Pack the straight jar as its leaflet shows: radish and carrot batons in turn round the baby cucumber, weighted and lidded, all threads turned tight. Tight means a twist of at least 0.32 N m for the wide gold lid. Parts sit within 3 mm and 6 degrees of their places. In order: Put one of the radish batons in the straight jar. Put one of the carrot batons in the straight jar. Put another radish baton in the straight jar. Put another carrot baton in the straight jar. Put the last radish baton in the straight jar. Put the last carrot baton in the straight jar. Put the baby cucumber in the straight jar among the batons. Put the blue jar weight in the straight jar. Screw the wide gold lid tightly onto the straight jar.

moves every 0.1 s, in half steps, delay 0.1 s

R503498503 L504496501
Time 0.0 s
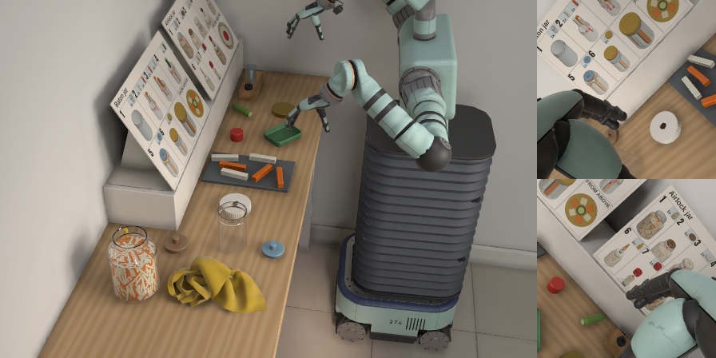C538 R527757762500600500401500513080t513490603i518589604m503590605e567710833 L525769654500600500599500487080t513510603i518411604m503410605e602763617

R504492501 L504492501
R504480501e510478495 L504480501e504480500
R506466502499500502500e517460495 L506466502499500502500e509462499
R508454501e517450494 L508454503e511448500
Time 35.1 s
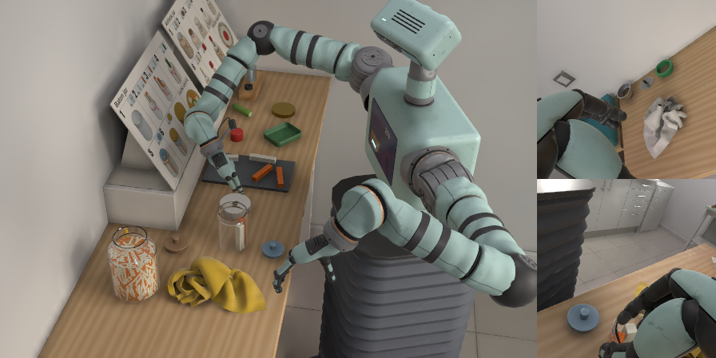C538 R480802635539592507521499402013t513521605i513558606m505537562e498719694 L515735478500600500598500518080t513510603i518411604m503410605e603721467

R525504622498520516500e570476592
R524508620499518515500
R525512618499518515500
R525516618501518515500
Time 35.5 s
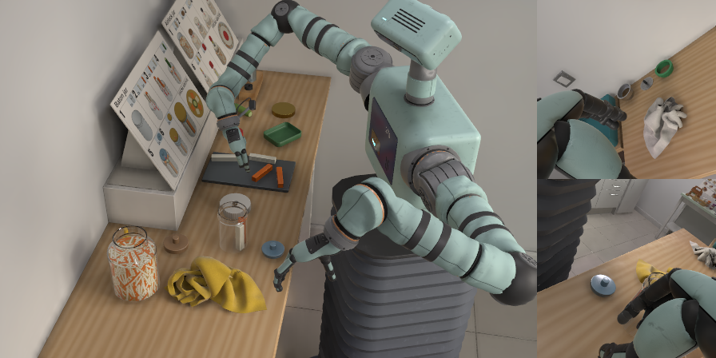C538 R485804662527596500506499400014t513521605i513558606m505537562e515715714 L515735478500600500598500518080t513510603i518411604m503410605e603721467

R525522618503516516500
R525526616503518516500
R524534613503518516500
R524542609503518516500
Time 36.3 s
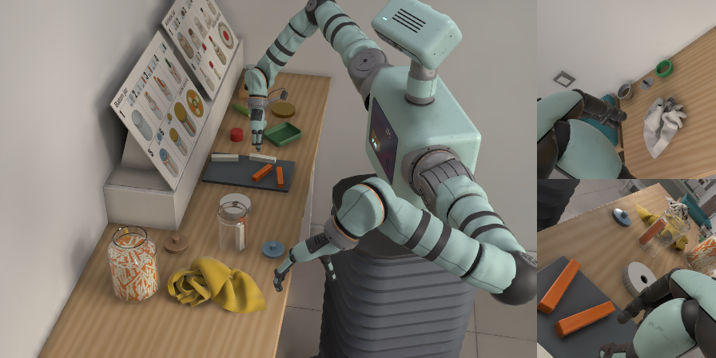C538 R493821706503600499479500402014t513521605i513558606m505537562e536719727 L515735479500600500598500518080t513510603i518411604m503410605e603721467

R506516519502506505500
R502502505
hold
hold
hold
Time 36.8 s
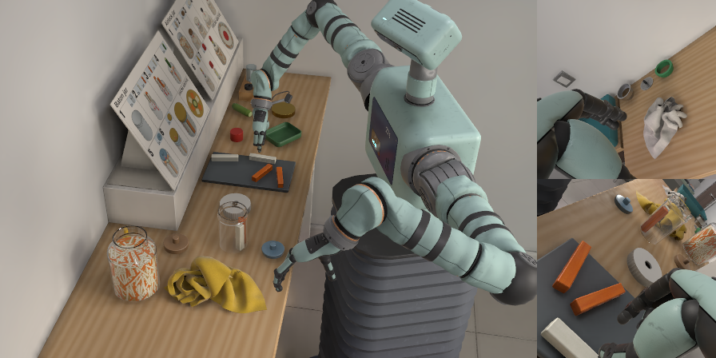C538 R494824709501600500476500403014t513521605i513558606m505537562e537720727 L515735478500600500598500518080t513510603i518411604m503410605e603721467

hold
R501498498
R500496496
hold
hold
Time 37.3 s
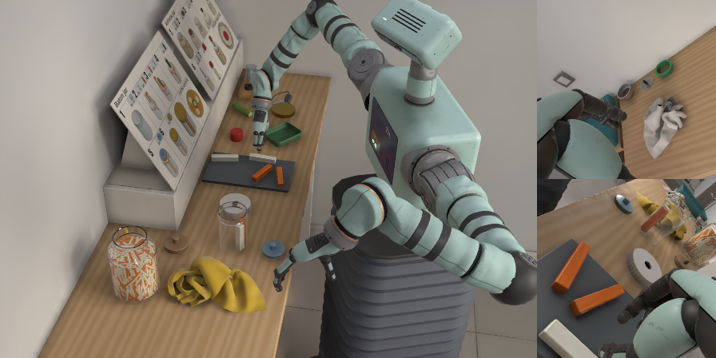C538 R493824708501600500476500403014t513521605i513558606m505537562e536720727 L515735478500600500598500518080t513510603i518411604m503410605e603721467

R502498501
hold
R508502501
R519508501
R531516503499502502500
R541522504
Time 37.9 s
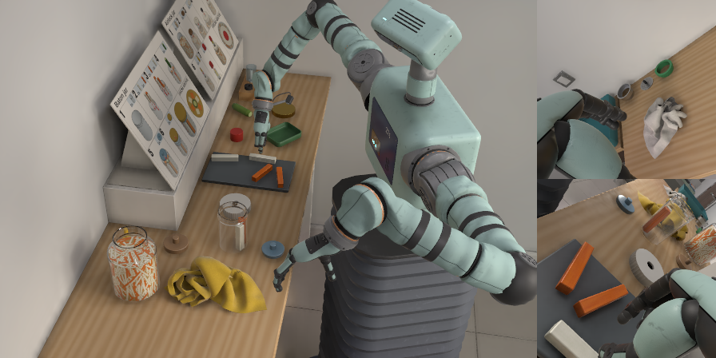C538 R496826708500600500476500403014t513521605i513558606m505537562e538721728 L515735478500600500598500518080t513510603i518411604m503410605e603721467

R542526503
R531528503502502501500
R521526501
R509526499500500500500
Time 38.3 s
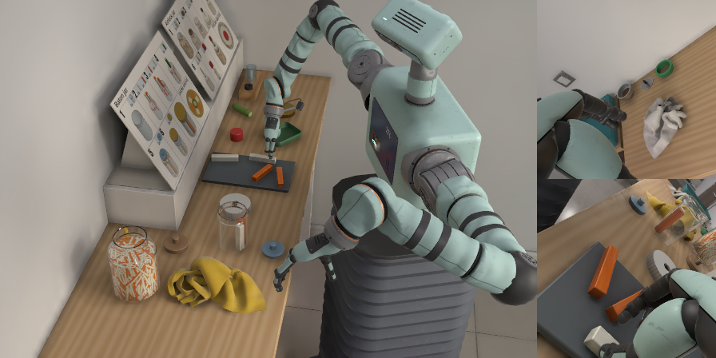C538 R503832709500600500475500403014t513521605i513558606m505537562e538724729 L515735478500600500598500518080t513510603i518411604m503410605e603721467

R502522501
R502516501e487514495
R500508500
R500502500
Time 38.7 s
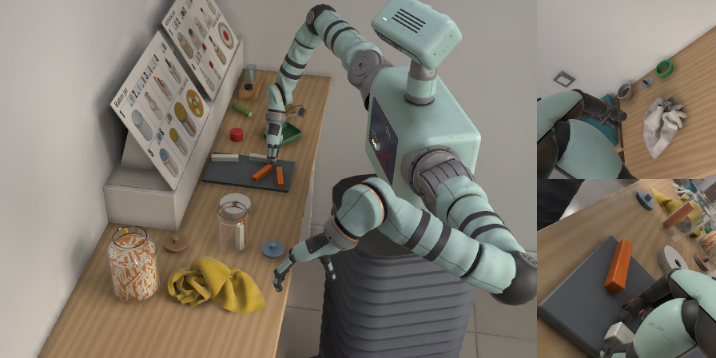C538 R504837709500600500475500403014t513521605i513558606m505537562e536727728 L515735478500600500598500518080t513510603i518411604m503410605e603721467

hold
hold
hold
Rt500506500i500494500
R500500500
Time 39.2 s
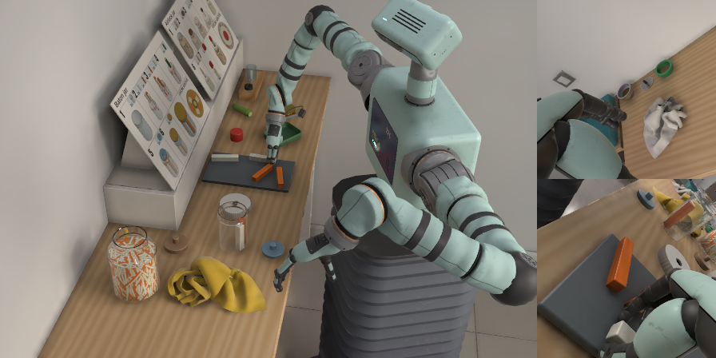C538 R504837709500600500475500403014t513521605i513557606m505537562e536727728 L515735478500600500598500518080t513510603i518411604m503410605e603721467

Rt500506500i500494500
Rt500505500i501493500
Rt500501500
Rt500501499i500496498
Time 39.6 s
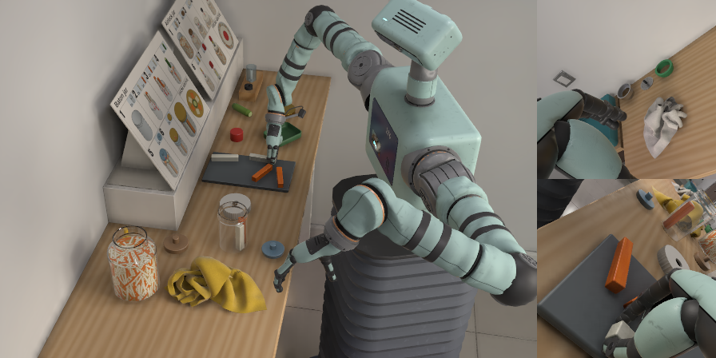C538 R504837709500600500475500403006t513526605i513553607m505537562e536727728 L515735478500600500598500518080t513510603i518411604m503410605e603721467

Rm500500499
hold
Ri500498500
hold
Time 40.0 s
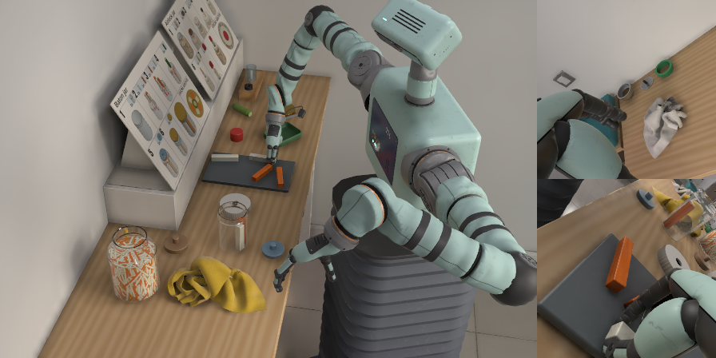C538 R504837709500600500475500403006t513525604i513552605m505537561e536727728 L515735478500600500598500518080t513510603i518411604m503410605e603721467

hold
R500500500
R500500500501500498500
R497494501498500493500
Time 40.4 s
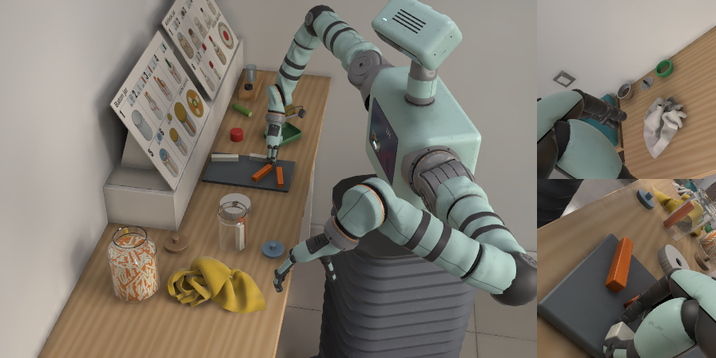C538 R504837709500600500475500403006t513525604i513552606m505537561e536727728 L515735478500600500598500518080t513510603i518411604m503410605e603721467

R495484502496500488500
R490474503494500481500
R489466502493500474500
R488460504492500469500
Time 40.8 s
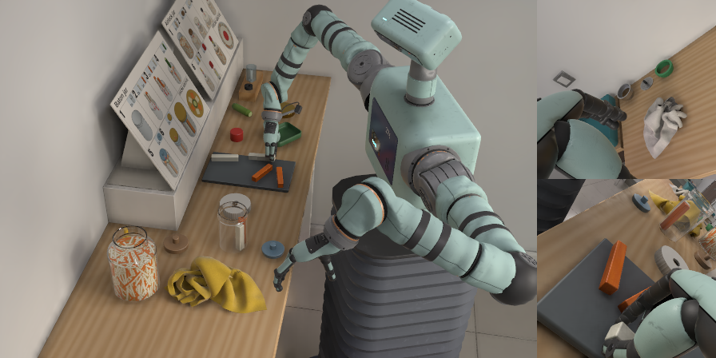C538 R503833709512599497475500403006t513525604i513552606m505537561e532726726 L515735479500600500598500518080t513510603i518411604m503410605e603721467

R486458503493500467500
R484458503493500467500
R485460505493500472500
R485464505494500476500
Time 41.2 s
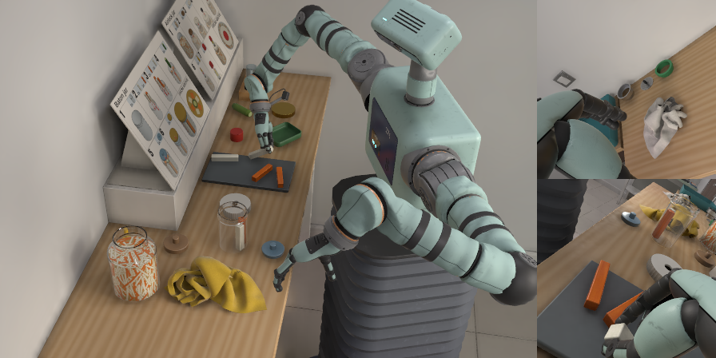C538 R500824710535593491475500403006t513525604i513552606m505537561e527726723 L515735478500600500598500518080t513510603i518411604m503410605e603721467

R484464503494500481500
R487460501495498485500
R489452500496496488500
R489436490499488491500
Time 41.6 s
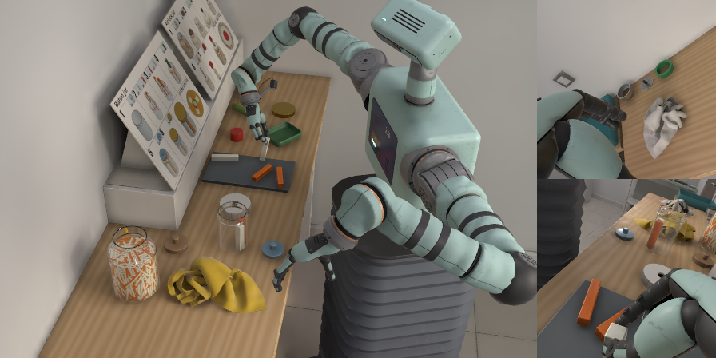C538 R497816711547587488476500403006t513525604i513552606m505537561e524725721 L514735478500600500598500518080t513510603i518411604m503410605e603721467

R490422475498478493500m500500499
R489412455498468495500
R485410437499460497500t501502500
R481418418501456498500
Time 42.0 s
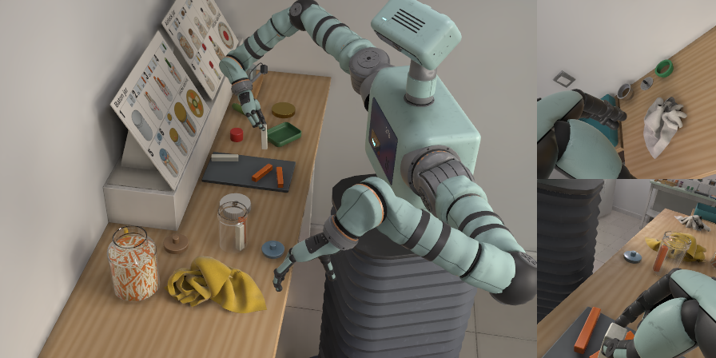C538 R494799704552585497495500400006t513525604i513552606m505537560e524715720 L515735479500600500598500518080t513510603i518411604m503410605e603721467

R480430405501456498500
R476442397498458499500
R474452392498460499500
R475460388498462499500
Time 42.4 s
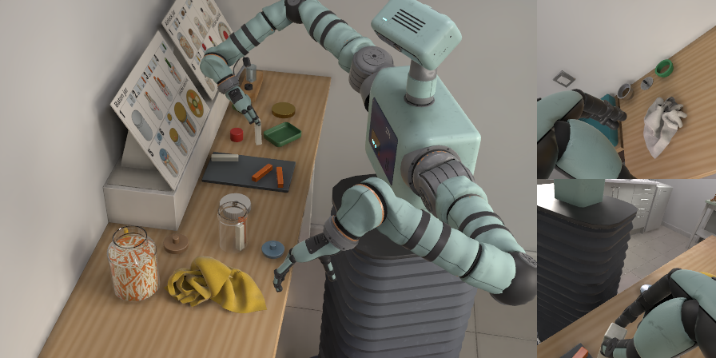C538 R489785683551585515527501404006t513525605i513552606m505537560e515710712 L515735478500600500598500518080t513510603i518411604m503410605e603721467

R476468387498462499500
R477474385500464500500
R477480385500464500500
R474486386498464499500
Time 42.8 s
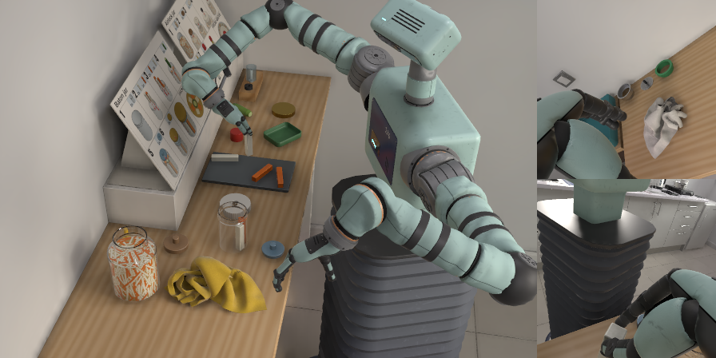C538 R483778658545585529554501416006t513525605i513552606m505537560e501709695 L514735478500600500598500518080t513510603i518411604m503410605e603721467

R474492386497464501500
R476498387497462501500e452514376
R476504387499460502500e461516358
R476512387499456502500
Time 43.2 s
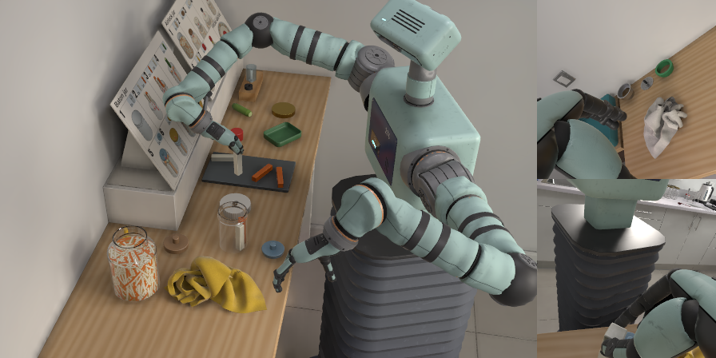C538 R476778632535584541576500435006t513525605i513552606m505537560e490712666 L514735478500600500598500518080t513510603i518411604m503410605e603721467

R477518394499452502500
R481526408499450502500
R485528426499452502500
R491526450497462501500
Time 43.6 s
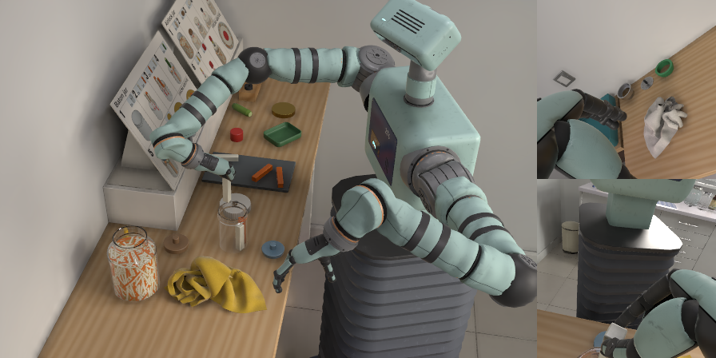C538 R471782610518584551594500467006t513525605i513552606m505537560e492722634 L515735478500600500598500518080t513510603i518411604m503410605e603721467

R495520473497472501500
R497510490499484502500
hold
hold
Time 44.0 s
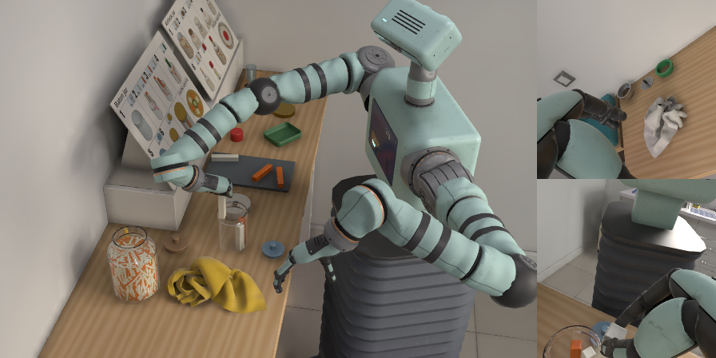C538 R469786603509585552599500484006t513525605i513552606m505537560e495728625 L515735478500600500598500518080t513510603i518411604m503410605e603721467

hold
hold
hold
R507496505
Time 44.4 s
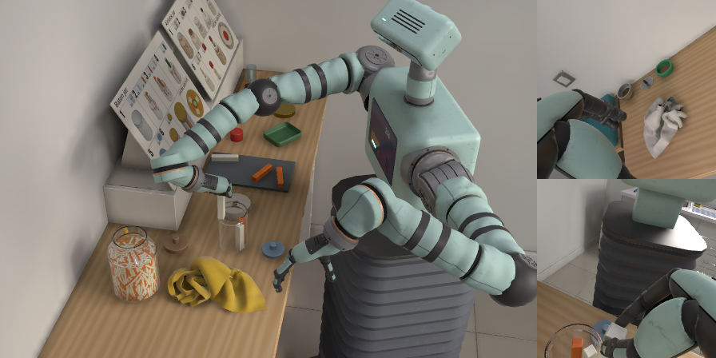C538 R469786603509585552599500484006t513525605i513552606m505537560e495728624 L515735478500600500598500518080t513510603i518411604m503410605e603721467

R508496507
hold
hold
hold
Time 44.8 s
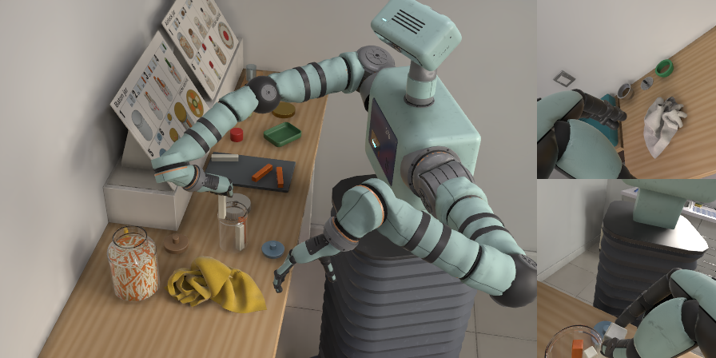C538 R469786604508585552599500484006t513525605i513552606m505537560e495726626 L515735478500600500598500518080t513510603i518411604m503410605e603721467

Rt499502499
R505498508
R511500523498500499500
R517500540
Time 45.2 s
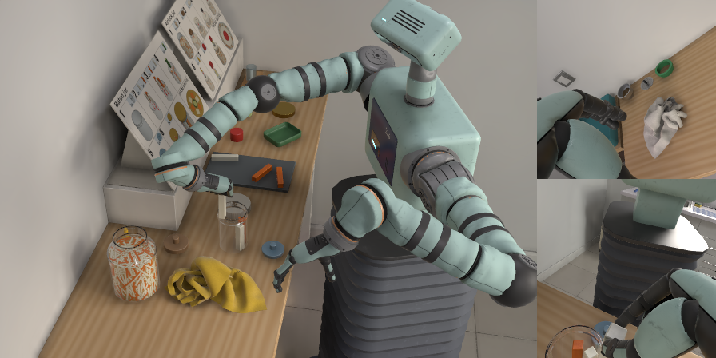C538 R470786605509585552599500484006t512525604i513552606m505537560e493724629 L515735478500600500598500518080t513510603i518411604m503410605e603721467

R524500556497500497500
R527502559495500496500
R523508553494500498500
R518518543496500499500
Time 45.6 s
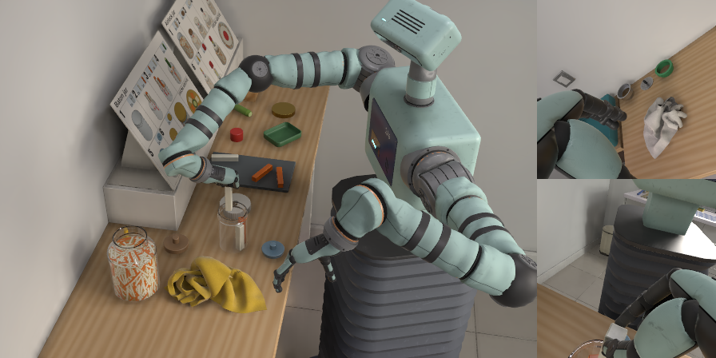C538 R474788616510586550599498484006t512525604i513552606m505537560e489718644 L515735478500600500598500518080t513510603i518411604m503410605e603721467

R513526528
R506530517
R502530511
R504530508
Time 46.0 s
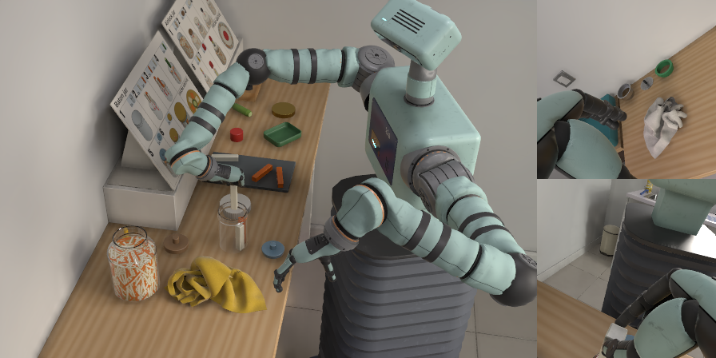C538 R476793621510587549599497484006t512525604i513552606m505537560e489720648 L515735478500600500598500518080t513510603i518411604m503410605e603721467

R504530506
R502534505
R501538503
R502542501499500502500
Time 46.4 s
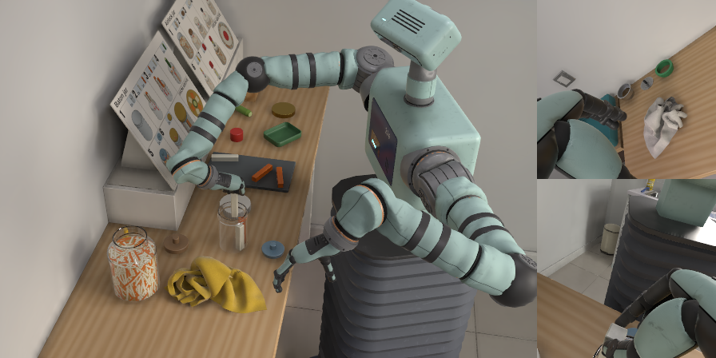C538 R476802622511586549599497484006t512525604i513552606m505537560e489728646 L515735478500600500598500518080t513510603i518411604m503410605e603721467

R502544501
R502542501499502502500
R501540503
R503534503499500502500
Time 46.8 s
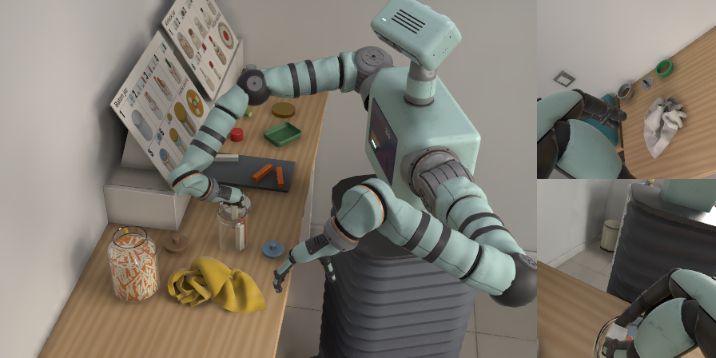C538 R476812622511586549598498483006t512525604i513552606m505537560e490736644 L515735478500600500598500518080t513510603i518411604m503410605e603721467

R503526503
R502516501
R502506501
hold
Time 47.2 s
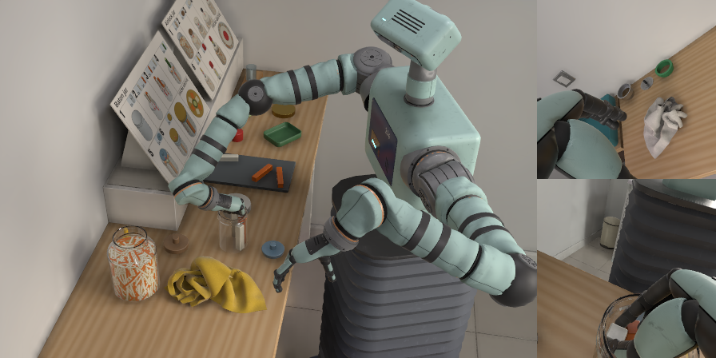C538 R476818621510587549599498483006t512525604i513552606m505537560e490740643 L515735478500600500598500518080t513510603i518411604m503410605e603721467

Rt501502500
hold
hold
hold
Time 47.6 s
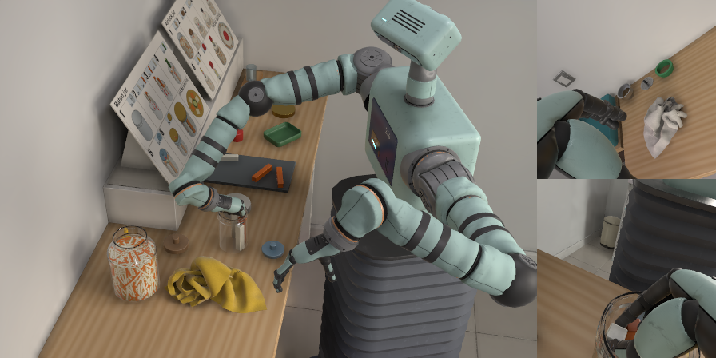C538 R476818622510587549599498483007t513525604i513552606m505537560e490740643 L515735478500600500598500518080t513510603i518411604m503410605e603721467

R501496503
hold
hold
hold
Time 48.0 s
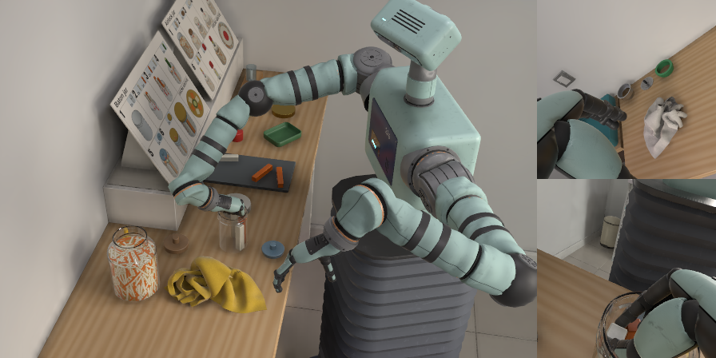C538 R476818622510587549599498483006t513525604i513552606m505537560e490740643 L515735478500600500598500518080t513510603i518411604m503410605e603721467

R502498501
Rt500501500i500499500
Rt500499500i500501500
Rt500498500i500501500
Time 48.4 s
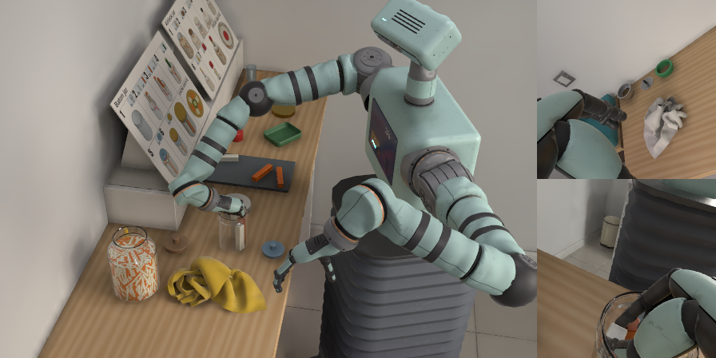C538 R476818621510587549599498483007t513525605i513552606m505537560e490740642 L515735478500600500598500518080t513510603i518411604m503410605e603721467

Rt500498500i500502500
Rt500498500
hold
Rt500498500
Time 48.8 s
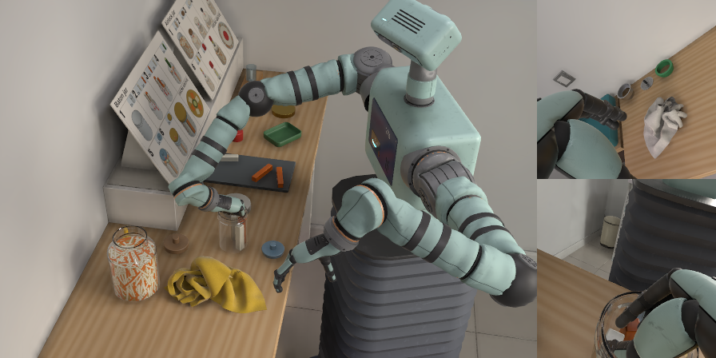C538 R476818621510587549599498483009t512523605i513554606m505537560e490740643 L515735478500600500598500518080t513510603i518411604m503410605e603721467

hold
hold
R502490501
R502480501
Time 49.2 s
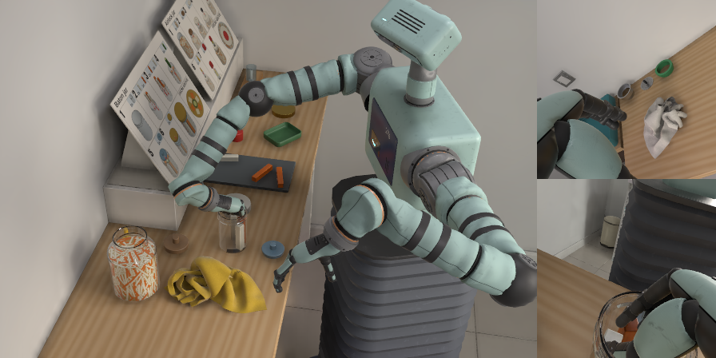C538 R476817621510587549599498483010t512522604i513554606m505537560e490739643 L515735478500600500598500518080t513510603i518411604m503410605e603721467

R501464498
R501450496t501501500i500502499m500500501
R506444507496498500500t501502500i500501499
R513442522491496501500t500501500i500503500m500500502
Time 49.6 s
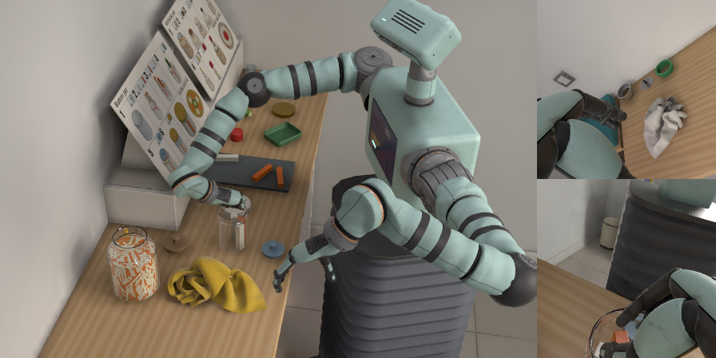C538 R476808621509587548599499484010t513523604i513555605m505537561e489731646 L515735478500600500598500518080t513510603i518411604m503410605e603721467

R527454548487494501500t500498500i500503500
R539472572482494502500
R551490592480492501500
R559502605480492501500
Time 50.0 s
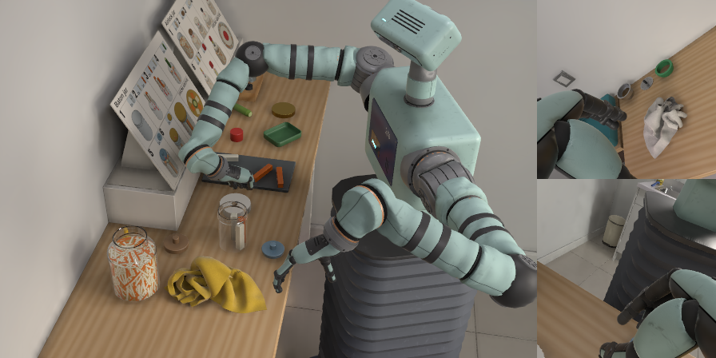C538 R484802635504593537599499490013t513521605i513557605m505537562e489720668 L515735478500600500598500518080t513510603i518411604m503410605e603721467

R562508610480492501500
R562514610480492501500
R560522608481492499500
R559528607481492499500
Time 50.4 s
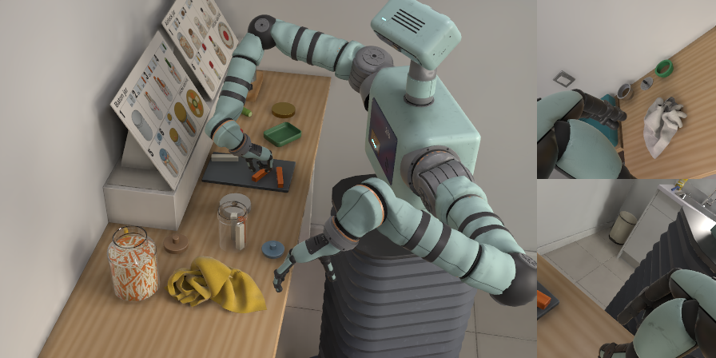C538 R497805658501597522600500496014t513521605i513557605m505537562e499716694 L515735478500600500598500518080t513510603i518411604m503410605e603721467

R557536604483492500500
R557544600483492500500
R551550587481492499500
R543554574483494500500
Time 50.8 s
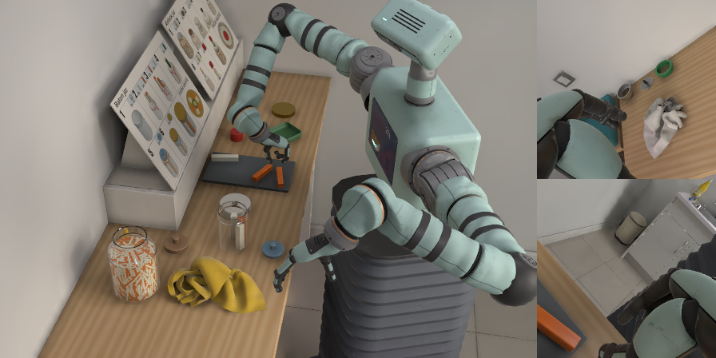C538 R508815679500600508600500502014t513521605i513557605m505537562e512718711 L515735478500600500598500518080t513510603i518411604m503410605e603721467

R530548556487494500500
R519534535492496499500
R511516517496498500500
hold
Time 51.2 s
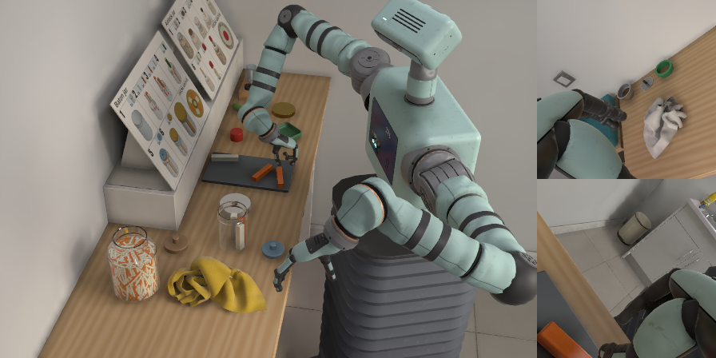C538 R513824687500600500600500505014t513521605i513557605m505537562e516722716 L515735478500600500598500518080t513510603i518411604m503410605e603721467

R502498501
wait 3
R500496500
R501496498
hold
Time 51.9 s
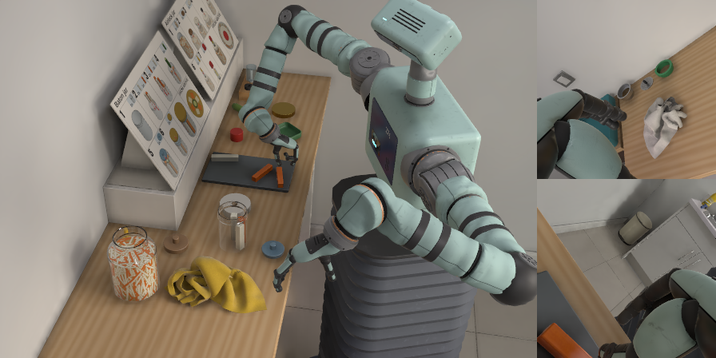C538 R513824687500600500600500505014t513521605i513557605m505537562e516722715 L515735478500600500598500518080t513510603i518411604m503410605e603721467

hold
R502498501
hold
R500502506
R494508517
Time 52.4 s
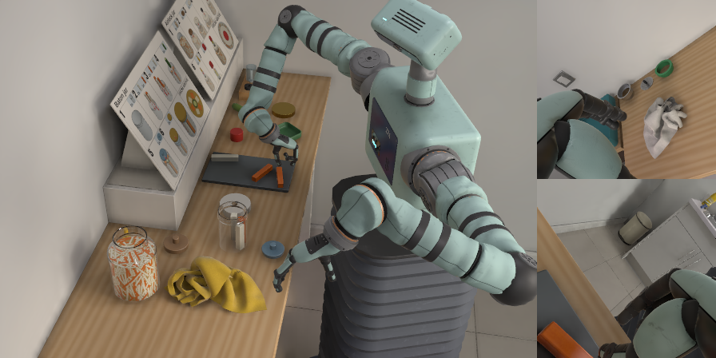C538 R512824687500600500600500505014t513521605i513557605m505537562e516722715 L515735478500600500598500518080t513510603i518411604m503410605e603721467

R488516527
R484524537500502500500
R486528538e491514495
R489528530
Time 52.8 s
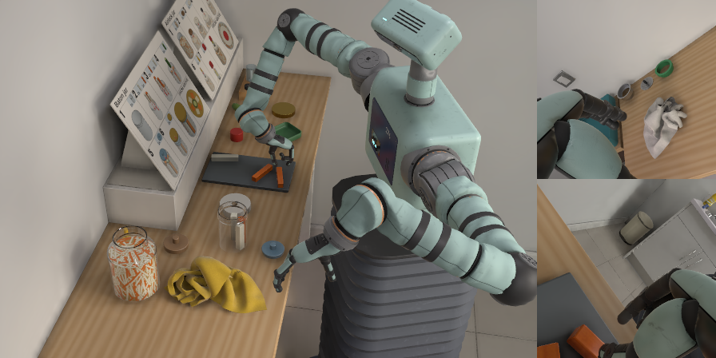C538 R509830694500600500600500504014t513521605i513557605m505537562e515725715 L515735478500600500598500518080t513510603i518411604m503410605e603721467

R493526519
R497524508
R501520503
R502516501
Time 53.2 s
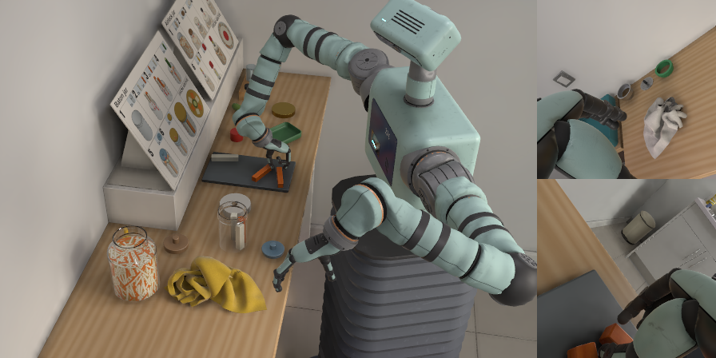C538 R508836697500600500600500504014t513521605i513557605m505537562e513729713 L514735478500600500598500518080t513510603i518411604m503410605e603721467

R502508501
R502502501
hold
hold
R502500501500502500500t500506500i500496500
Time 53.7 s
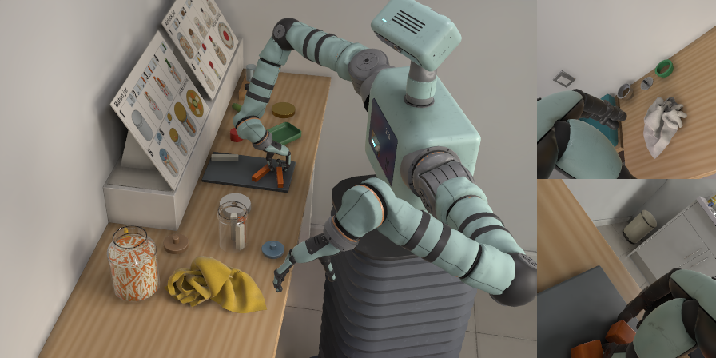C538 R508837697500600500600500504014t513521604i513557605m505537562e512730713 L515735478500600500598500518080t513510603i518411604m503410605e603721467

R504500501
Ri500495500
Rt500505500i500495500
Rt500505500i500495500
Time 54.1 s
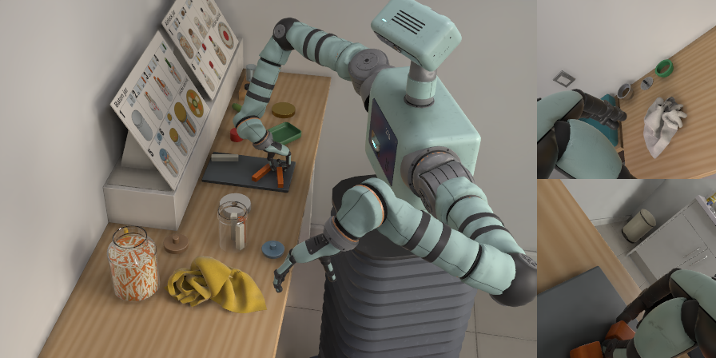C538 R508837697500600500600500503007t513525605i513554606m505537562e513730713 L515735478500600500598500518080t513510603i518411604m503410605e603721467

Rt500501500
Rt500502499i500498499m500500499
hold
hold
Rm500500499
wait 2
R501492498504500500500
